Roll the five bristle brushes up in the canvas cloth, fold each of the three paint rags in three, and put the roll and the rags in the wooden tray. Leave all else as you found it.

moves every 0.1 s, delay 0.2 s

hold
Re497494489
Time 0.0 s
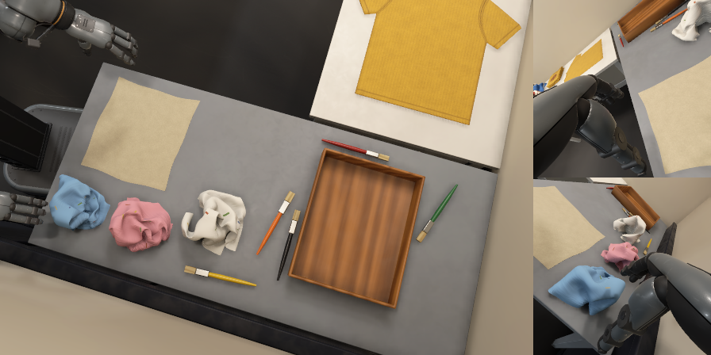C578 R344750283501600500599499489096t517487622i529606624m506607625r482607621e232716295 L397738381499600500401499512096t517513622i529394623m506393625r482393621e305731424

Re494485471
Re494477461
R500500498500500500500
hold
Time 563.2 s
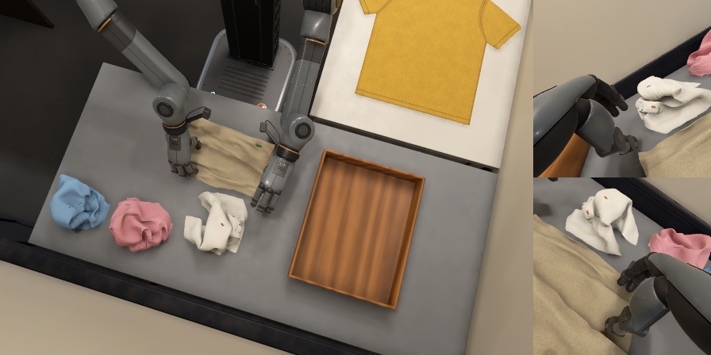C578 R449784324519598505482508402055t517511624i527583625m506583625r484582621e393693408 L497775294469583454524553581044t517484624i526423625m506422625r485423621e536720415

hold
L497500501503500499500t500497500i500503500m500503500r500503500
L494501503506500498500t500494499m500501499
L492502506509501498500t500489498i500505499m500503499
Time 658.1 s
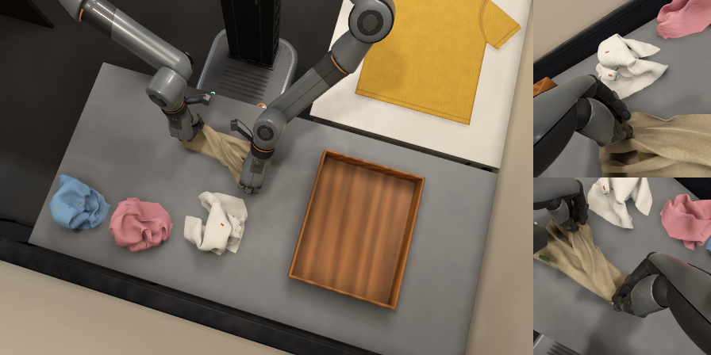C578 R454765345524586545479550416000t515541624i524548624m506552626r487548621e384679403 L485787309483598501518503598004t517463624i524443625m506444624r487443621e558689378

Lt500495500i499507499m500504501r500505500
L501503502t500494499m500504500r500505500
Lt500491498m500501500
Lt502481493i499511496m500504498
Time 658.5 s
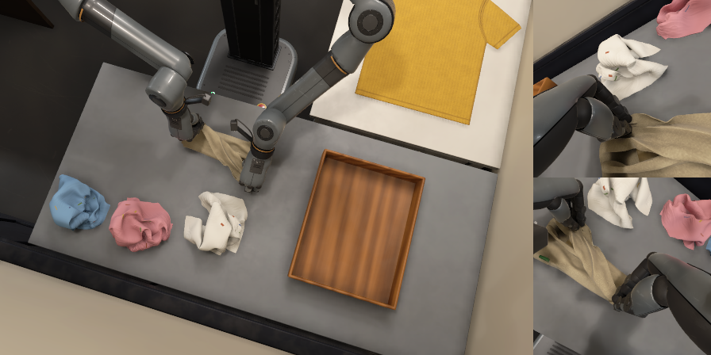C578 R454765345524586545479550416000t515541624i524548624m506552626r487548621e384679403 L485786309483598501518503598000t517461625i524448626m506448625r487449621e558689378

Lt504472487i499515493m500507496r500501500
Lt505469485i499517492m500509496
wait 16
L501502501
L501500501
L502498502t505470486
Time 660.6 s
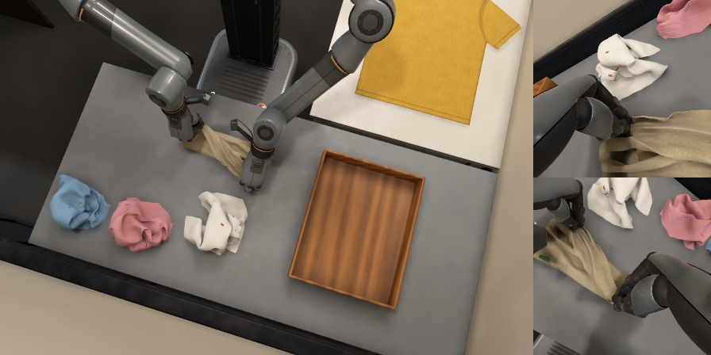C578 R454765345524586545479550416000t515541624i524548624m506552626r487548621e384679403 L485787309483598501518502598000t516458624i524451624m506448624r487452621e558689378

L502495502
L503492502
L503491502
L504491502
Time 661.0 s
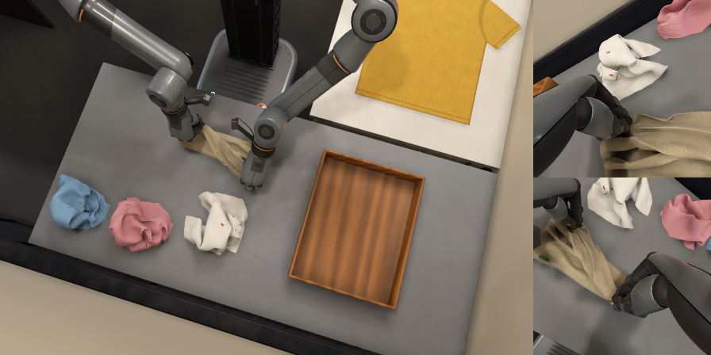C578 R454765345524586545479550416000t515541624i524548624m506552626r487548621e384679403 L486785310483598501518502598000t515458624i524451624m506448625r487452621e559688378

L504491503
L505491503
L505491504
L504493503
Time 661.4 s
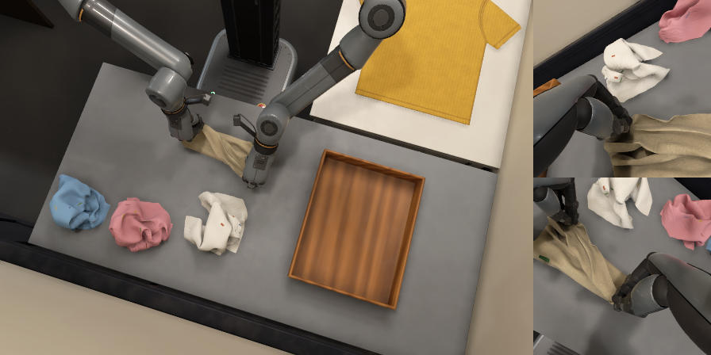C578 R454765345524586545479550416000t515541624i524548624m506552626r487548621e384679403 L488781311483598501518502598000t515458624i524451624m506448625r487452621e562685378

L503496502
L502498501
hold
hold
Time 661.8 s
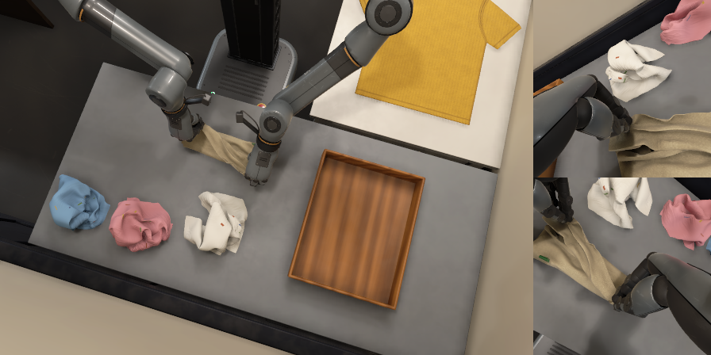C578 R454765345524586545479550416000t515541624i524548624m506552626r487548621e384679403 L490778312483598501518502598000t515458624i524451624m506448625r487452621e565683379

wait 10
R499500500498500500500 L501498501502500499500
R498500499497500501500 L502495502506500498500e499484489
R497500499496500501500 L505492502510501497500e497474483
R495500498495501501500 L507490503514501496500
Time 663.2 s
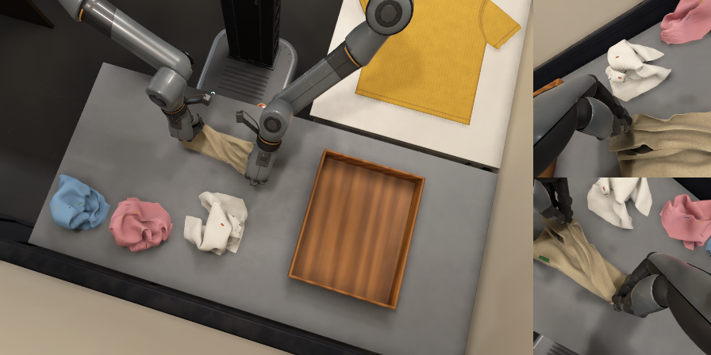C578 R454765345524586545479550416000t515541624i524548624m506552626r487548621e384679403 L490778312483598502518502598000t515458624i524451624m506448625r487452621e565682378

R495500498495501501500 L508489504515501495500
R496500498495500501500 L508489505515502495500
R496500498495500500500 L508489505515502496500
R495500499496500500500 L507490506513501496500m500510495
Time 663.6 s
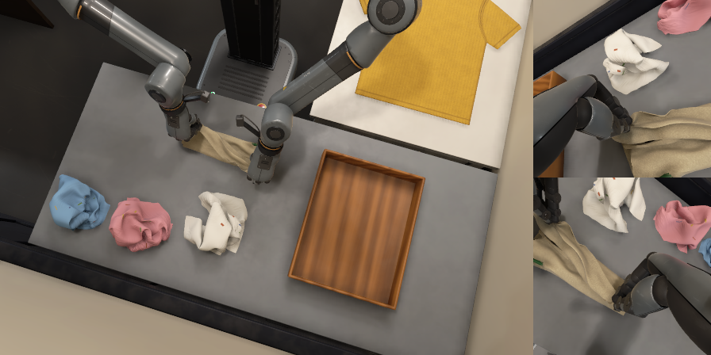C578 R453765344523589538477543413000t515541624i524548624m506552626r487548621e382679404 L492774314488597521519482596000t515457624i524451624m506448625r487452621e563670371

R495500499497500501500 L507492509508501497500
R495501499 L508493511504500498500
R495501499 L509494511
R496501500 L508495512e510491505
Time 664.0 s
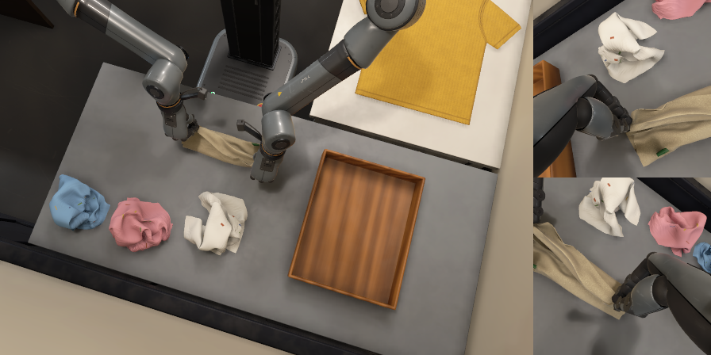C578 R450765342523592533477538410000t515541624i524548624m506552626r487548621e380679406 L496770318494592538520464591000t515457624i524451625m506448625r487452621e561661367

R497502501e498497500 L508497513
R498503504501500499500 L506499513501500500500
R500503506 L505502513502500500500
R502504508501500500500 L504504514502500500500
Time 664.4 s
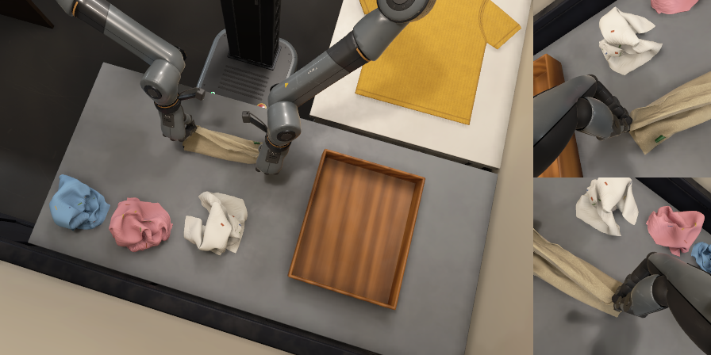C578 R449766342523592533477538410000t515541624i524548624m506552626r487548621e379679406 L500768323494592539519463591000t515457624i524451625m506448625r487452621e565658369

R502504508502500500500 L504505514502500500500
R503505509 L504505513
R503506509501500500500 L504506512501500499500
R503507509 L503507511
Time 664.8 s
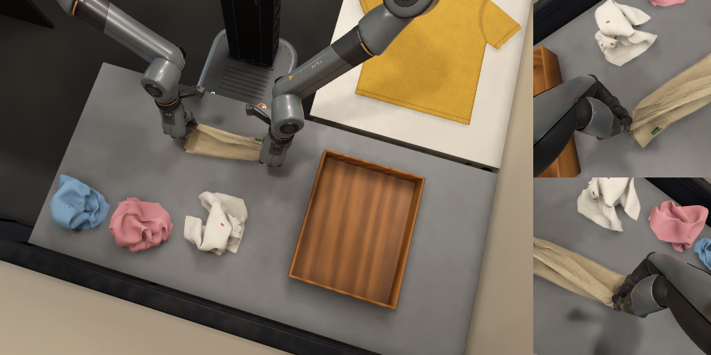C578 R449768345523591534477540411000t515541624i524548624m506552626r487548621e379680407 L501769329494591541520460590000t515457624i524451625m506448625r487452621e568658370

R503509509 L503508510
R502509509 L503509509
R501506507 L502507506
R501504504 L502505504
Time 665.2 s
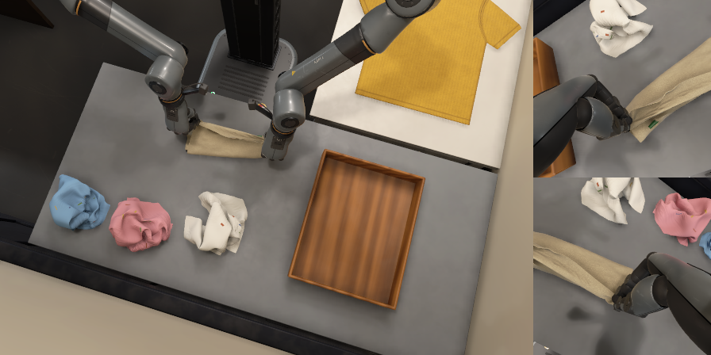C578 R451771349523591535477540411000t515541624i524548624m506552626r487548621e379682408 L503772334495591542519460589000t515457624i524451625m506448625r487452621e569659372

L501502502
R500501501
hold
hold
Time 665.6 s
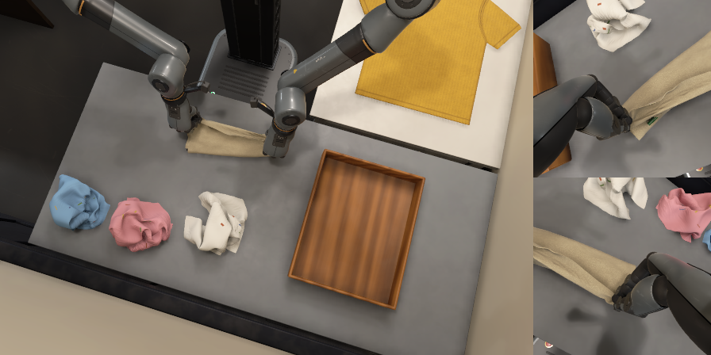C578 R451773351524591535477540411000t515541624i524548624m506552626r487548621e379683409 L504775336495591542519459589000t515457624i524451625m506448625r487452621e570661373

hold
R500502500499500500500 L500501501499500500500
R500504501498500501500 L500503501498500501500
R500506502497500501500 L501505503497500501500
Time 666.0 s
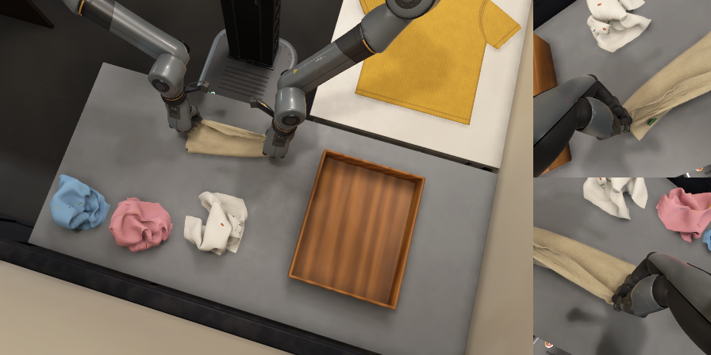C578 R451773351524591535477540411000t515541624i524548624m506552626r487548621e379683409 L504775336495591542519460589000t515457624i524451625m506448625r487452621e570661373

R500508502495500501500 L502506504495500501500
R500509502494500502500 L501506504494500501500
R501510502494500502500 L501506504494500501500
R501510501494500501500 L501506503494500502500
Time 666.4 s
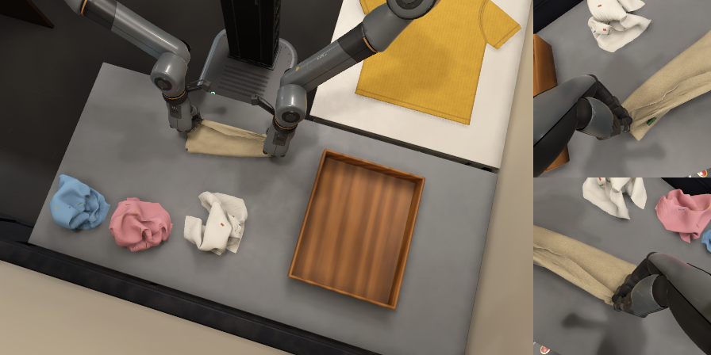C578 R451775352523592532477537410000t515541624i524548624m506552626r487548621e379685411 L504776337494592539520463591000t515457624i524451625m506448625r487452621e571663375

R500510501493500501500e501506504 L501506503493500502500
R499509501493500502500e501506504 L501505503493500502500
R500508500493499502500 L501505503493500502500
R501508501494499502500 L501504503494500501500
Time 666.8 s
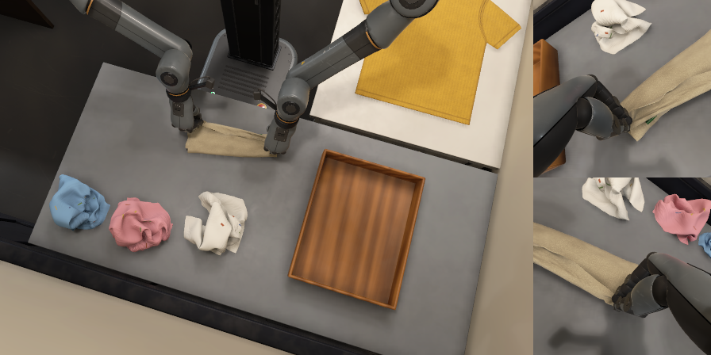C578 R451780352521595523476528407000t515541624i524548624m506552626r487548621e380689413 L504779338492595530520472594000t515457624i524451625m506448625r487452621e574668379

R500505501496500501500 L501502502496500501500
R499502500
R499501500 L500501500
L500501500
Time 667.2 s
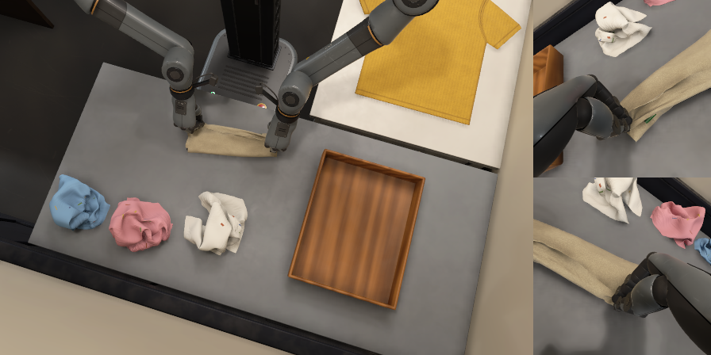C578 R451783352518597514476518405000t515541624i524548624m506552626r487548621e381692415 L504781339490597520521482596000t515457624i524451625m506448625r487452621e576671383

hold
hold
R500500501 L501500501
R500500502t504520491i499491496m500495496r500504501 L501500502t504480490i499510495m500505496r500496500
R500500503t502503497i501507501m500505498r499508500 L501499503t502498497i500496499m500495498r499492500
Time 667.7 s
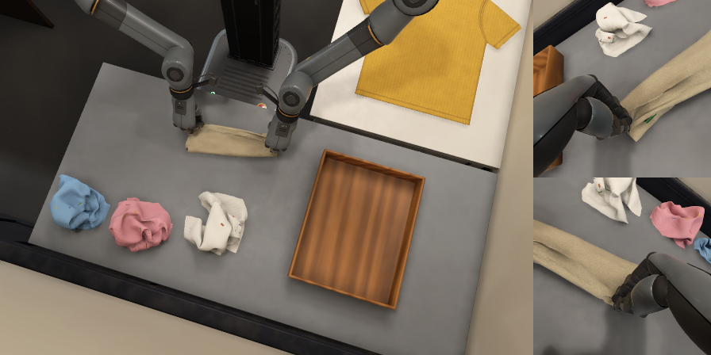C578 R451784352518597513476518405000t515541624i524548624m506552626r487548621e381692415 L504781339490597520521483596000t515457624i524451625m506448625r487452621e576672383

R501500503t502488500i501515501m500513500r498519502 L501499503t501513500i501487501m500488500r498480502
R501499503t501485500i502517500m500513500r499515501 L501500504t501517501i501484500m500487500r499485501
R501499504t501485500i501514499m500510500r499509499 L501500504t501516501i501486500m500490501r499492499
R501499503t500493500i501506500m500504500r500503499 L501499504t500507500i501494499m500496500r500498498
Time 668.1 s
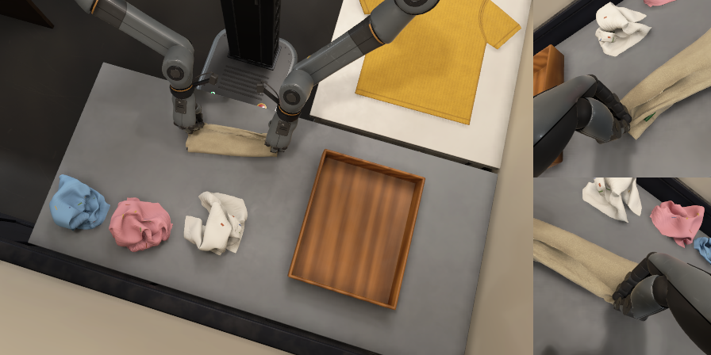C578 R451784353518597513476518405000t516540623i524554625m506557624r487557621e380692416 L505781340490597520521483596000t516459622i524446624m506442624r487443622e577671384

R502499503t500498500i500501500 L500499504t500501500i500499500r500499499
R501496502501500500500m500499500 L500497503501500500500m500501500
R501493502502500500500m500499500 L501493502502500499500
R500489501503500499500 L501490501503500499500e499487493
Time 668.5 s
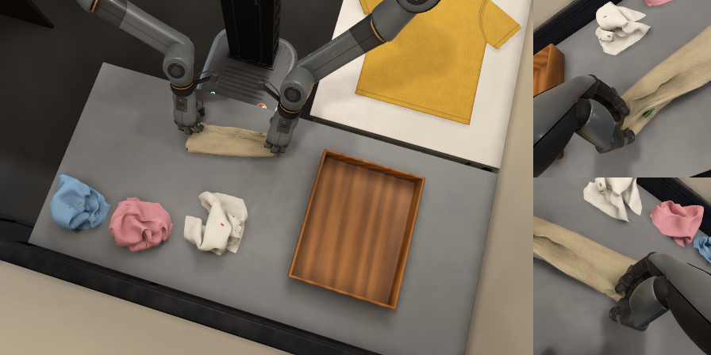C578 R452783354518597513476518405024t517527623i525567625m506567625r486566621e380693416 L505781341490597520521483596024t517473623i525433624m506433624r486434621e578671385

R500487500504500498500 L499488500504500499500
R501486498505500499500 L497488499505500499500
R502486496506500499500 L494490498506500499500
R503485493507500498500e502486487 L491490495507500498500
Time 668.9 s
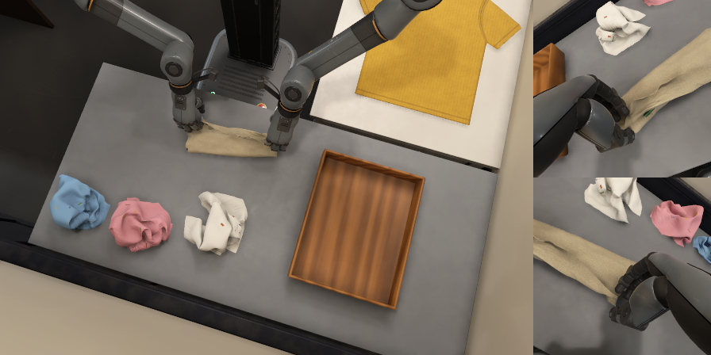C578 R452780355519597517476521405023t517527623i525566625m506566625r486566621e378690415 L506778342491597523521479596022t517473624i525434625m506434625r486434621e578666382

R504486491508500498500 L489491495508500498500
R504487491507500498500 L489492494507500498500
R503489493506500498500 L491494495506500499500
R502493496 L495496498
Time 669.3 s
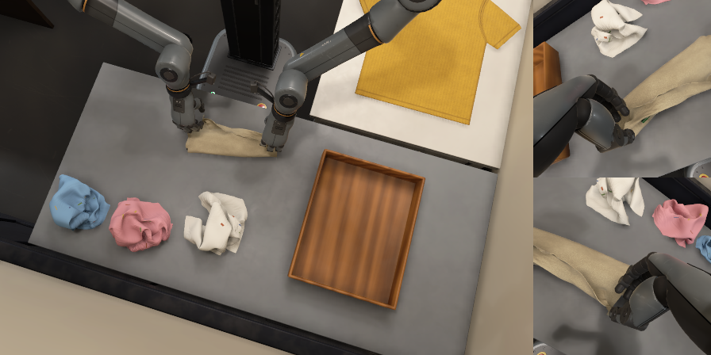C578 R453773352521594527477532408023t517527623i525566625m506566625r486566621e379685410 L502772341493594534520468593022t517473624i525434625m506434625r486434621e574662377

L499498500501501499500
hold
L500500500500500500500
Rt500497500i500503500m500503500r500503500 Lt500503500i500497500m500497500r500497500
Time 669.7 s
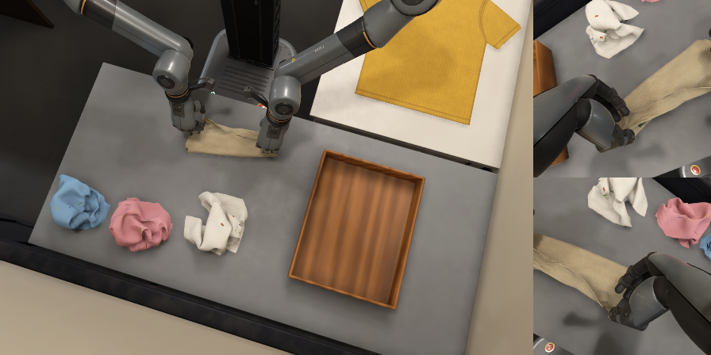C578 R454770351523592533477538410023t517527623i525566625m506566625r486566621e380683408 L499771340494592539520463591022t517473624i525434625m506434625r486434621e572660374

R501500499t500492500i501509500m500509500r499509500 L498500499500499500500t500509500i501492500m500491500r499491500
R503500498501499500500t500487500i501513500m500514500r499511500 L497500499500498500500t500514500i501487500m500487500r499488500
R505500497m500511500r499510500 L496500499501498501500t500511500r499489500
R507501497501498500500 L495501498501497501500m500494500
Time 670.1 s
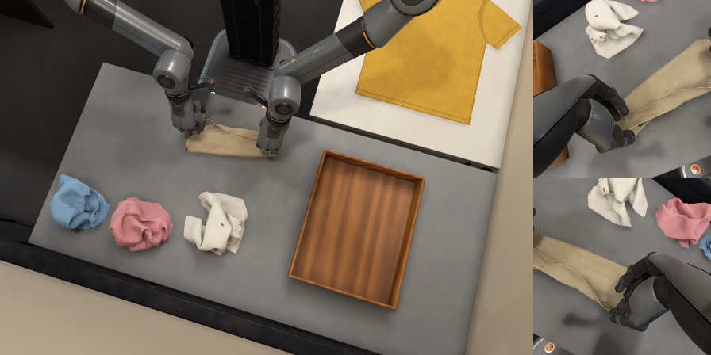C578 R455770351523592532477537410029t517524623i526570625m506569625r485570621e380683408 L499771339494592539519462591029t517476624i526431625m506431625r485430621e571660374

R507501497501498500500 L494501497501496501500
R507501496501498500500 L494501497501496501500i500499500
R508501496501498499500 L494500497501496501500
R507501496501498499500 L495501498501497501500
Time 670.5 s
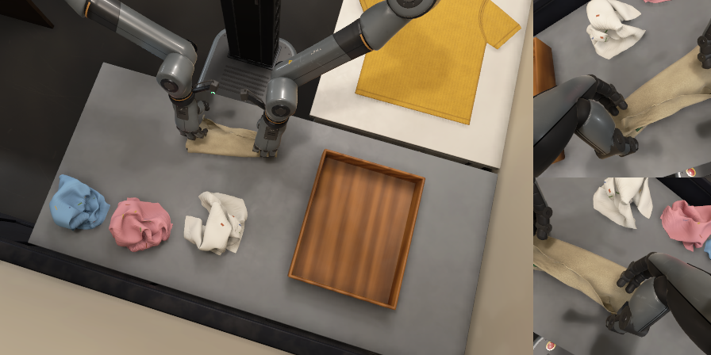C578 R457770349522591535479539410049t517514623i527580625m506580625r485579621e383683406 L497771339491591540516461591049t517486624i527421625m506420625r484420621e570662373

R507502498501498500500 L495502498501497500500
R506503499500498500500 L496504499501497500500
R504506501 L498508499
R502509503 L499511501
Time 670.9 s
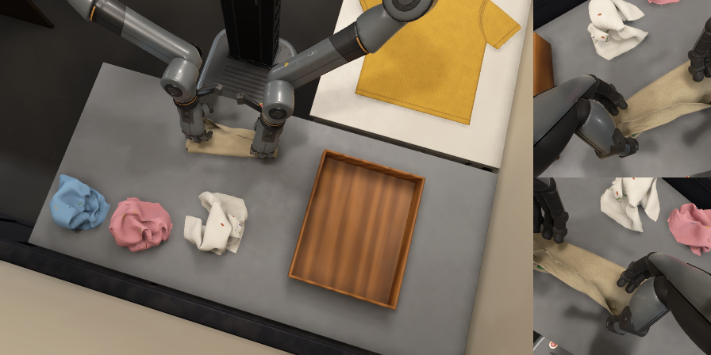C578 R460770348522590537482541410050t517514623i527580625m506580625r484580621e386683405 L495772338488590541512460591050t517487624i527420625m506420625r484420621e569663372

R501510504 L500512502
R501509504 L501511503
R501507505 L502507506
R501506505e501501499 L503503508
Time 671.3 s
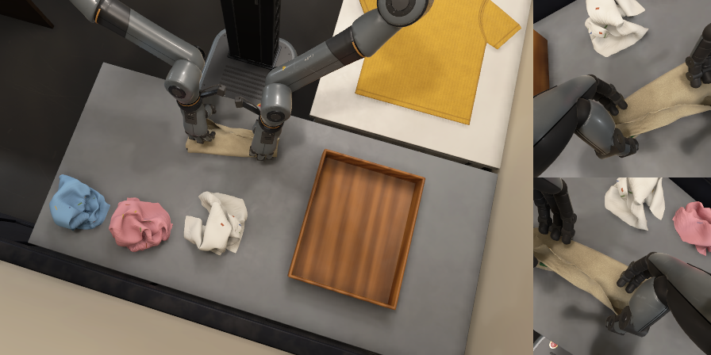C578 R462774349521590537484540410050t517514623i527580625m506580625r484580621e388685405 L494776338487590542510459591050t517487624i527420625m506420625r484420621e567666372

R502506505 L503500510
R502505505 L503499511e504497502
R502505506 L503499510
R501507506 L503500510
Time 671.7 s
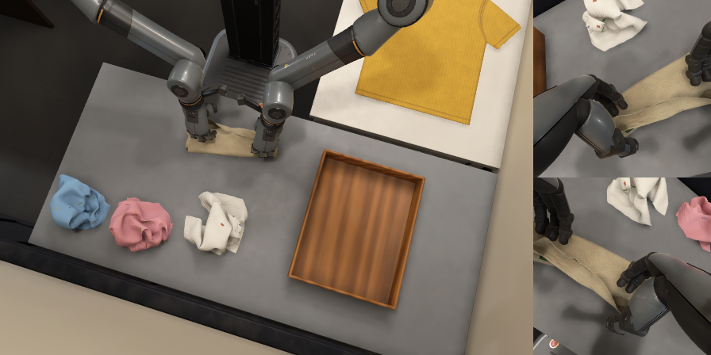C578 R462777351521591537483540410050t517514623i527580625m506580625r484580621e388686405 L495778340487590542510459591050t517487624i527420625m506420625r484420621e568668374

R501508507 L503501510
R502506506 L503501510
R502505506 L503501511
R502505507 L503501510
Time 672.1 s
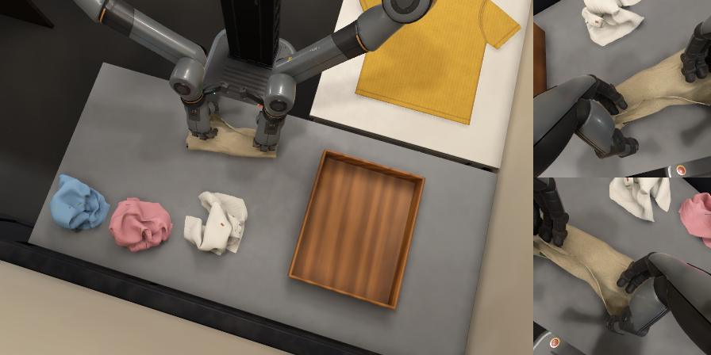C578 R463779353521591536483540410049t517514623i527580625m506579625r484580621e388688406 L496778345487590541510460591050t517487624i527420625m506420625r484420621e570667375

R502506507 L503501510
R502507507m500503500 L503502510
R502506509501500500500i500502500m500504501 L503504509
R502506510m500505501 L503505509499500501500
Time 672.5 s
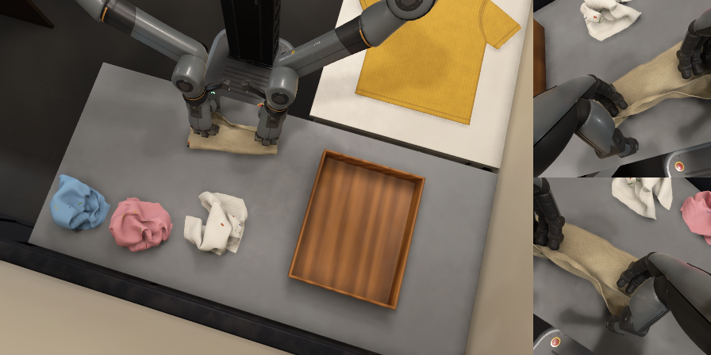C578 R464780355521591536483539410048t517514623i526579624m506578624r484580621e388689407 L497778350487590541510460591050t517487624i527420625m506420625r484420621e573667377

R503505512500500500500 L503506509
R503505513500500500500 L502507509499500500500
R503506513m500503501 L502507508499500500500
R503505512501500500500 L503507508499500500500
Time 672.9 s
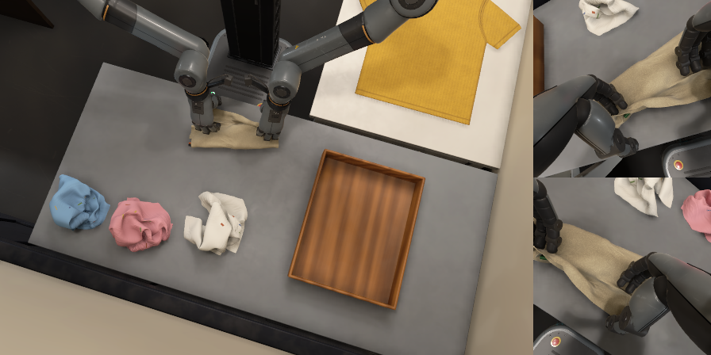C578 R465781359521592534483538409050t517514623i527580624m506580624r484580621e387690409 L499780354487591540511461591050t517487624i527420625m506420625r484420621e574669380

R503503511e498500502 L504506509
R503498508500500500500m500499500 L504504509500500500500
R501493503498500500500 L503499506499499500500
R499489499497500500500m500498499 L501494502498500500500
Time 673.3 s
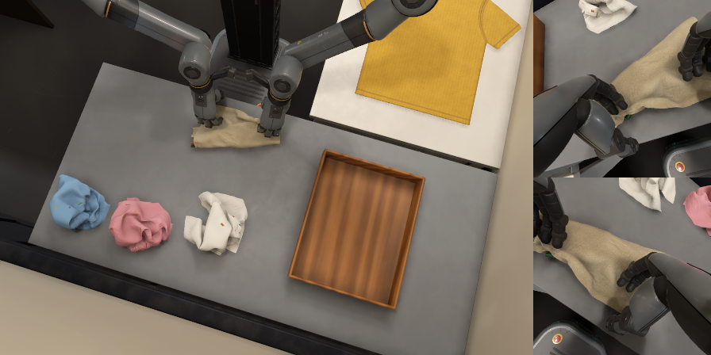C578 R466782364520592534483537409051t517513623i527580624m506583625r484580621e387692410 L499781357487592538511464592049t517487624i526421624m506421624r484420621e576670382

R498485495496500501500 L499488498497500500500i500499500
R498483492496500501500m500499500 L498484495496500500500
R498482492496500501500 L498484493495500501500e503491500
R497483492495500501500 L497485494496500501500
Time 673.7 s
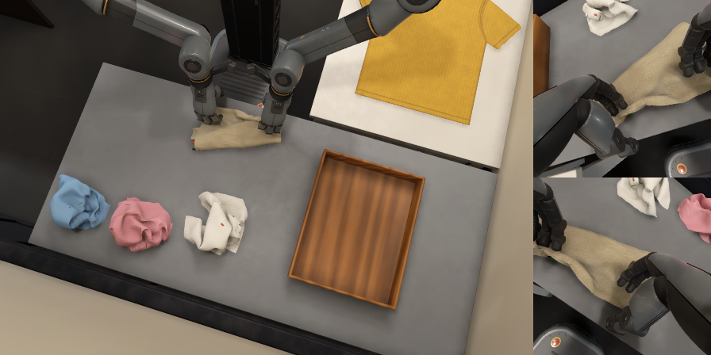C578 R466778364520594530483533407050t517513623i527580624m506580624r484580621e384690411 L500779358486593534511467594050t517487624i527420625m506420625r484420621e578669384

R498487494 L498488496497500500500
R498492496498500500500 L499492497497500500500
R500496498 L499496498
hold
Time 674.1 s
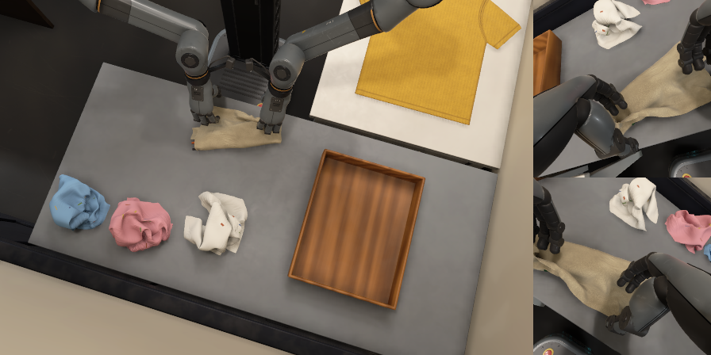C578 R465771360519595524482527405050t517513623i527580624m506580625r484580621e382688410 L499772355486595528511473596051t517487624i527420625m506420625r484420621e579666384

L500500500
R500500500
R500500500499499500500t500497500i500502500m500503500r500503500 Lt500503500i500498500m500497500r500497500
R499500499t500492500i501508500m500508500r499509500 L500500499499499500500t500508500i501492500m500491500r499492500
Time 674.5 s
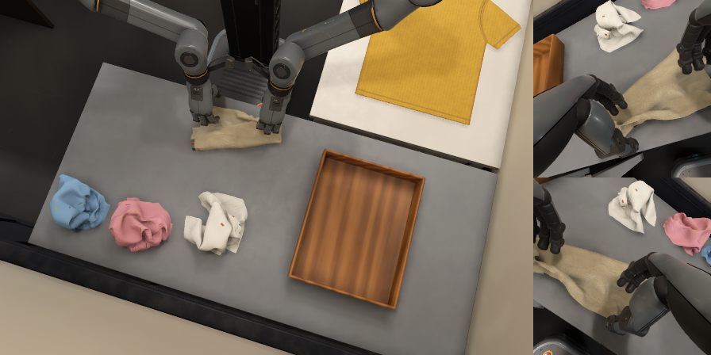C578 R465770360519596523482526405050t517513623i527580624m506580625r484580621e382688410 L499771355486595527511475596051t517487624i527420625m506420625r484420621e579665384

R499501497498498500500t500486500i501513500m500514500r499514500 L499501498498498501500t500513500i501487500m500486500r499487500
R498501493497497499500t500483500i501514501m500516500r499516500e499497498 L499501497497498501500t500517500i502484500m500484500r499486500
R498501491496496499500t500486500i501512500m500513500r499513499e498496499 L499501496496497501500t500514500m500487500r499488500
R498501490495495499500i501507500e498498500 L499502495495496501500i501493500r499492500
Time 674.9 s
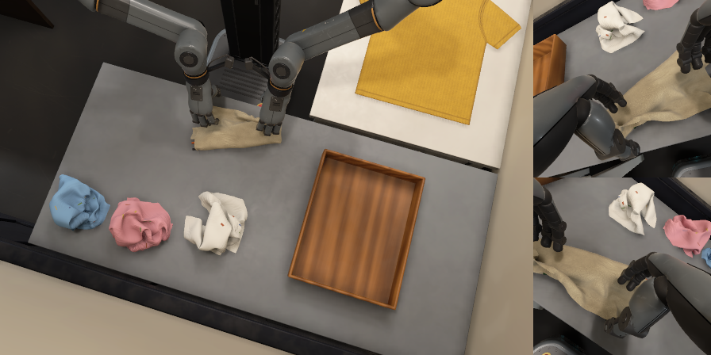C578 R465770359519596522483525405060t517509624i527585625m506585625r484586621e382688410 L499771354485595526510475596061t517492624i527415625m506414625r484414621e580666384

R498502490495495499500r500503500 L499502495495496501500
R498502489494496498500r500501500 L498501494495496501500
R498502489494496498500 L499501495495496501500
R497502490495495499500 L499502495495497501500
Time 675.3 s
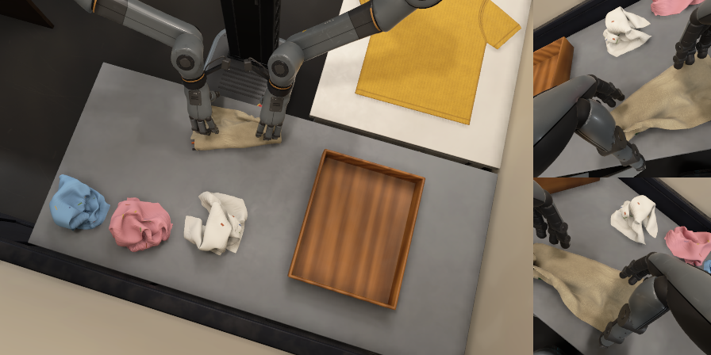C578 R464771354519597516491518402092t517492623i528600625m506601625r483601621e381687410 L498772352482597518505483598092t517508624i529399625m506399625r483399621e580669386

R497501490495495499500 L498502495495497501500
R498501489495496498500 L499502495495496501500
R498502489495496498500 L499502495494496501500
R498502490495495499500 L498502495495496501500
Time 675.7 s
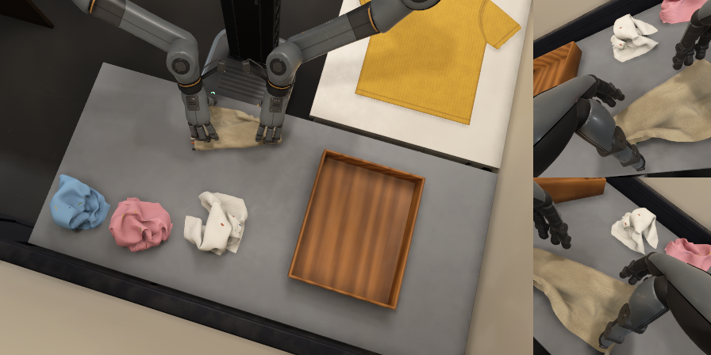C578 R463771349520598510499510401092t517492623i528600625m506601625r483601621e380687411 L497773349480598510500490600092t517508623i529399625m506399625r483399621e579672387

R498502490495495499500 L499502494495496501500
R498503491495496499500 L499504495495497501500
R499506494496497499500 L499506497496498501500
R499510497e504505502 L499510498
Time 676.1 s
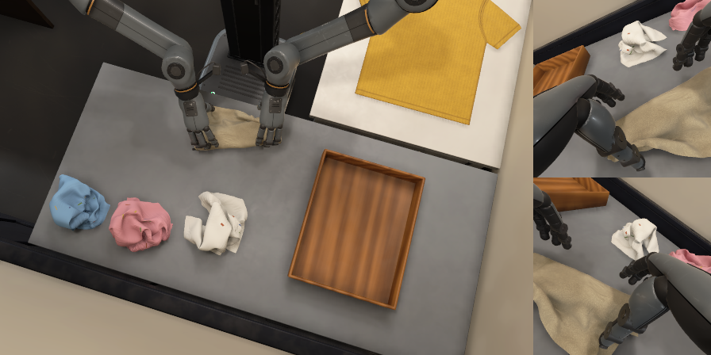C578 R462772344522598504506503400092t517492623i528600625m506601625r483601621e380688412 L497774346478598501493498600092t517508623i529399625m506399625r483399621e578676388

R500513499e505505501 L500513499
R500515500e506507502 L500514500
R500514500 L500513501
R499511500 L500512501
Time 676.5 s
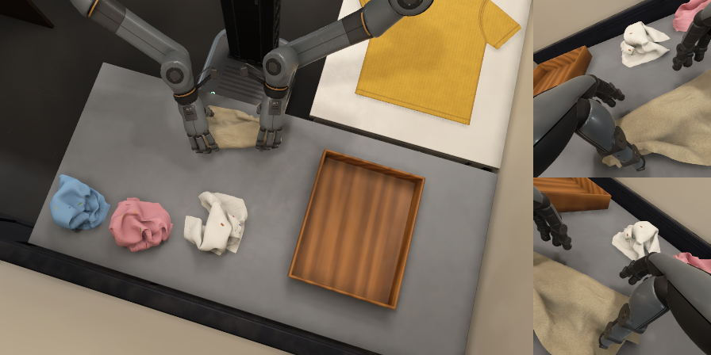C578 R462775342522597501509499400092t517492623i528600625m506601625r483601621e382691413 L497777345477597497492501600092t517508623i529399625m506399625r483399621e577680389

R500509500 L500510500
R500509501 L500509500
R500509500 L500508500
R500506500 L500506500e497502498
